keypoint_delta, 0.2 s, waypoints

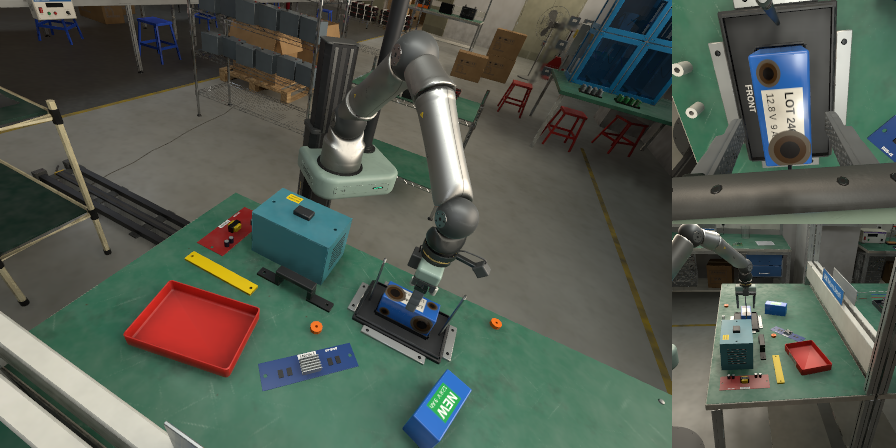R 284 554 471, 0 100 1, -44 0 -90, 76. Base. Camera 662, 11 63 77, 98 -17 0

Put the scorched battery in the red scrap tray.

R499526500
